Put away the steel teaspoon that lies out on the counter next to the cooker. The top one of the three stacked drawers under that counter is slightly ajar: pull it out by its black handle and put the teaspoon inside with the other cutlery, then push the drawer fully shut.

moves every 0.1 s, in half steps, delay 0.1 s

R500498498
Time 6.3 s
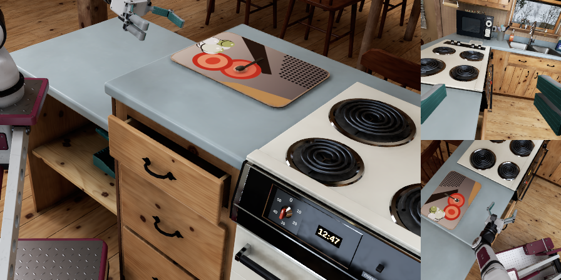C535 R480630547574522436438485423120e381548572

R499506496501500504500
R500520490504500509500
R500520490
R499510494503500504500
hold
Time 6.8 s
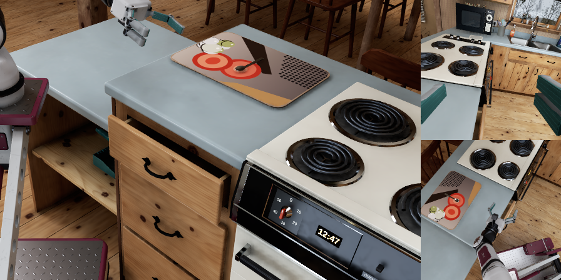C535 R480634546573526437439483422120e382549572

R500498498500500500460e498500509
R500520490504500509460
R501556477511502522460
R499580464516502529460
R499588464519500533460
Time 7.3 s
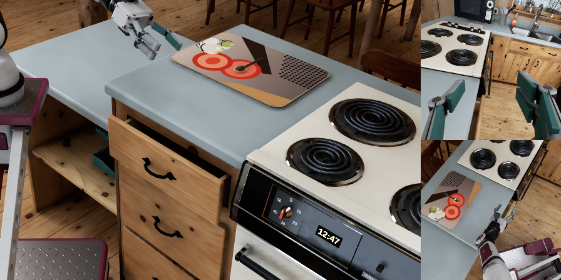C535 R480640543570534438440481422076e384549573

R495588464521500534467
R493588465521502532500
R489586468523500532500
R488586470525500532500
R484582471526500529500
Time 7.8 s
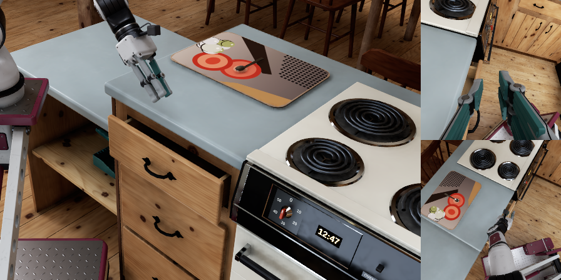C535 R479667533553567448446479418024e396553573

R481578475528500525500
R477572478529498523500
R478566484531498520500
R476564484532500518500e561534516
R478558490531500514500
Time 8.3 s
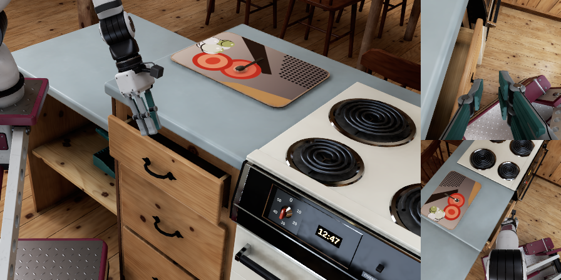C535 R474688527535588470450490414024e410559570

R478556492535500513500
R478554490537500511500
R478550494538500506500e542532434
R482544500539502502500e534530426
R484540499539502500500
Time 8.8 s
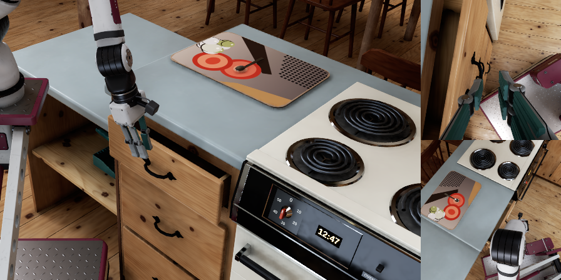C535 R469702525527596497451511414024e425568564

R488534500538502496500
R490530500539502492500
R494524499538504488500
R493522497536506486500
R495520497536506484500
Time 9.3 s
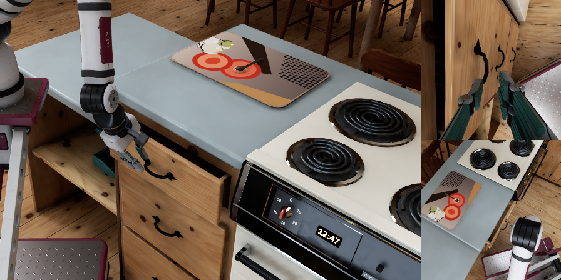C535 R466712525533589533450546426024e432578544

R497520496533506483500
R499518494533508483500
R501514494529506484500
R499508496522506487500
R500502498512504491500
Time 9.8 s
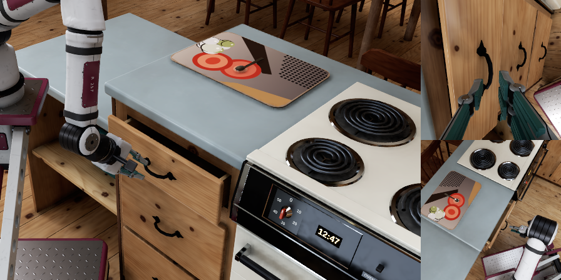C535 R465718524547570554455571446024e434592524

hold
hold
R498498498
hold
hold
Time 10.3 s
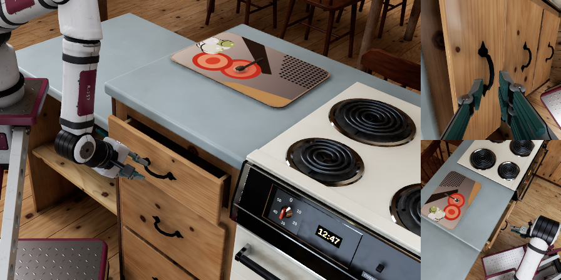C535 R465718524549567556456574450024e434595520

hold
hold
R498496500
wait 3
R508510509
R516522519
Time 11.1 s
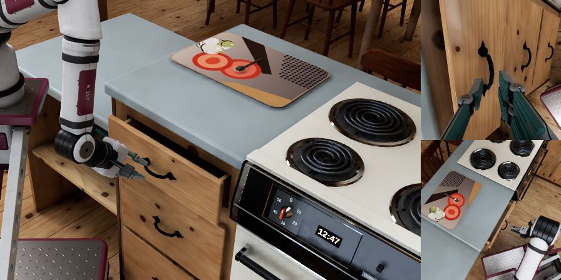C535 R465718524549567556456574450024e434594520

R522532528
R525536532
R522532528500502500500
R517524521
R508510511
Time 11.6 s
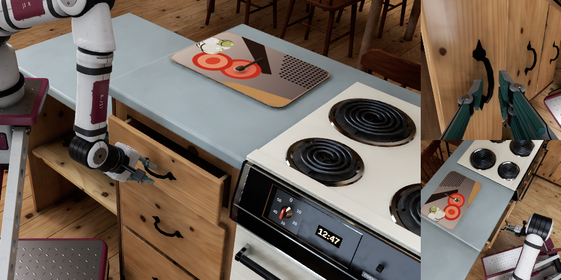C535 R471727532549567556456574450024e439601522

hold
hold
R498496498500500500476
hold
hold
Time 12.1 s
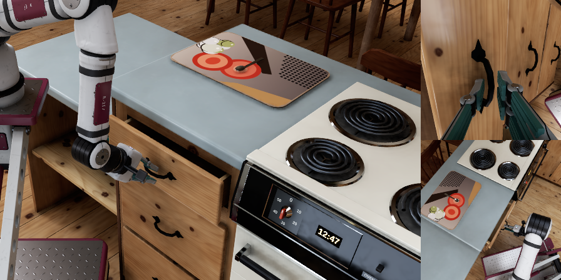C535 R472728533549567556456574450011e440603522

hold
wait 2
R489498488
R476498472
R455498448
R439498431
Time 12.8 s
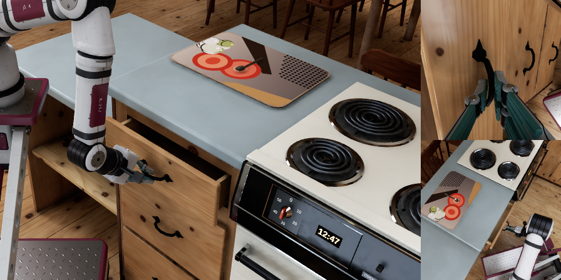C535 R469728529549567556456575450010e440603521

R428498419
R426498417e464510442
R426498417e460510445
R426498417
R428498421
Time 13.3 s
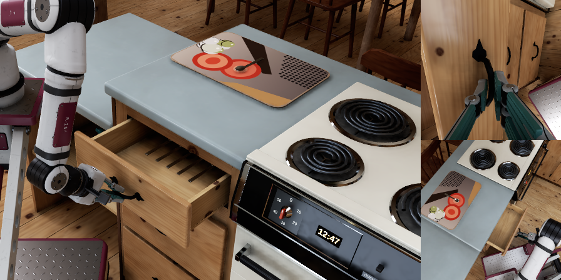C535 R451728508549566556457575450010e431606507

R432498426
R447498443
R464498465
R482498483
hold
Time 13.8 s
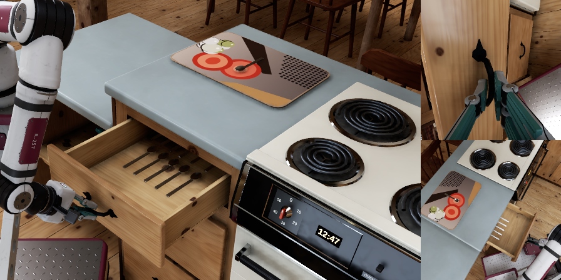C535 R438728493549567556456575450010e424609497

hold
R498498500500502500514
hold
hold
R500498502
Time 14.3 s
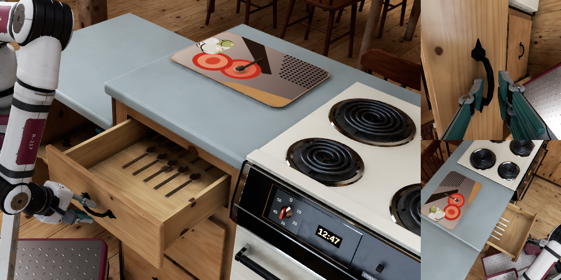C535 R437728493549567556456574450024e423610497

R500496500
R492488491
R484472481
R476446474498496498500
R474422473493492495500
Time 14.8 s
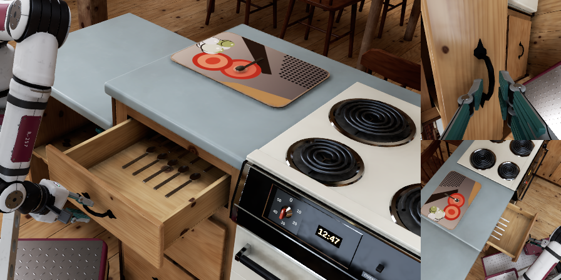C535 R435724491549567556456574450024e422608496

R488406492488486490500
R510400516485480485516
R525400532482474483500
R528404537480474484500
R537416550480474482500
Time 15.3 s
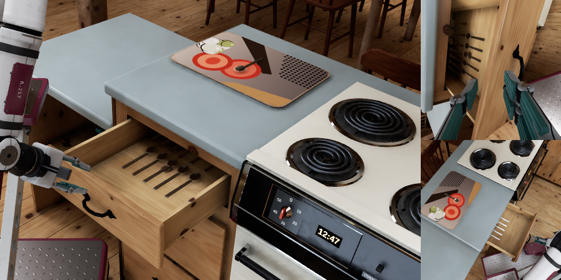C535 R436699493548569554474570433040e417587507

R548428564480474482500
R556446574482476483500
R561458579483478485500
R564472583485480485500
R564482583485482487500
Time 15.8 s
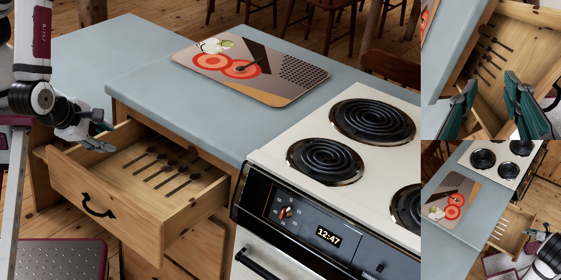C535 R450683511547572552501558419040e413569528

R564488585485482487500
R567490586485482487500
R567492586487482486500e499484543
R567492586487482486500
R564490583485482487500
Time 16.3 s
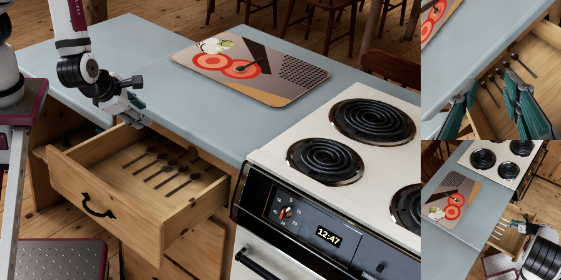C535 R468681535547573550522545414040e412563542

R564490585485482487500
R566490584485484487500
R566490584485484487500
R564490585485482487500
R566488582485482487500
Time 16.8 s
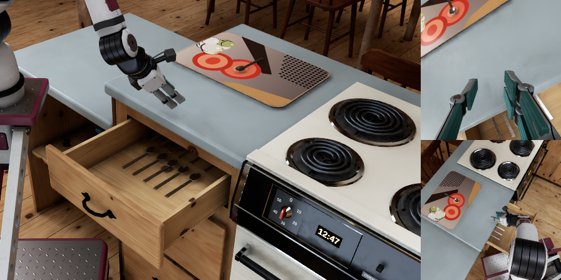C535 R486679558548574547541529413040e414562554

R566490584485482487500
R564490585487484486500
R564490585487484486500
R564490585485482487500
R566490584485482487500e523516532
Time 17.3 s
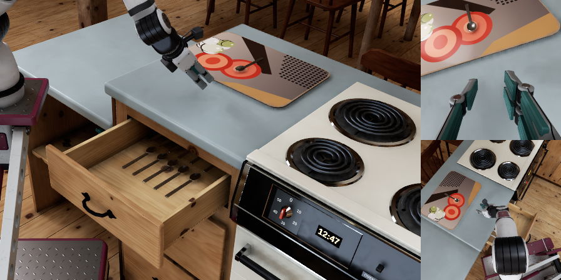C535 R504677582549575545557512419040e419564565

R566490582485484487500
R566488582485484485500
R562490583487482486500
R564490581487482486500
R560490573487484486500
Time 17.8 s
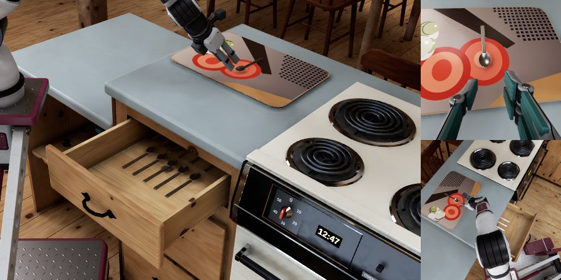C535 R522676605550575544571494430040e426569576

R544490556490490490500
R528492537493494493500
R511494516497496496500
hold
R499496496
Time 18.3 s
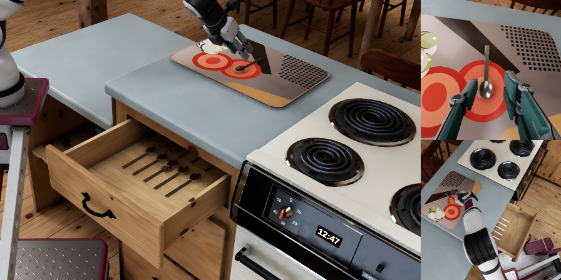C535 R531675617551575542575484436040e430575585

hold
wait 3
R497494496
hold
hold
hold
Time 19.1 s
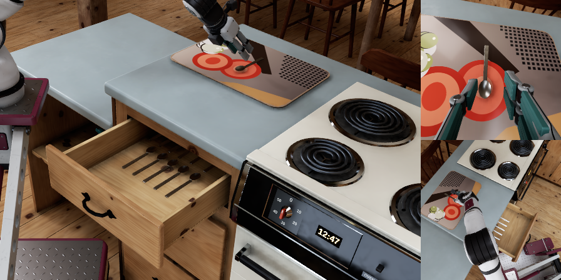C535 R531674616551575542575484436040e430575584

R501504504496502503500
R504512509493502507500
R510524518488502513500
R512532520483504518500
R508534519485504515500
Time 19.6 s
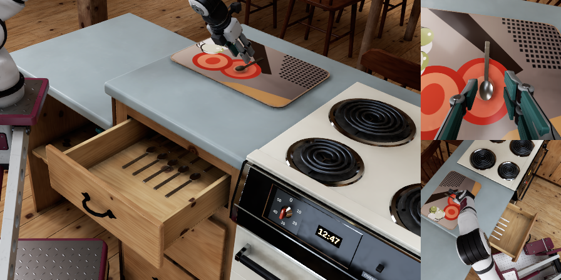C535 R532679619546581537576486436040e431578590

R504530511489504508500
R503524504
R500522502498502502500
hold
R498502498500500500500
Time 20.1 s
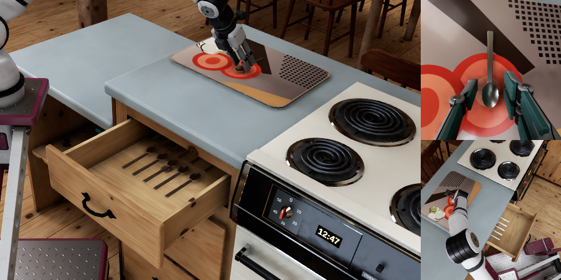C535 R534686621542586530575486435040e434586600

R498498498
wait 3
R498500498
hold
hold
R498502498500500500481
hold
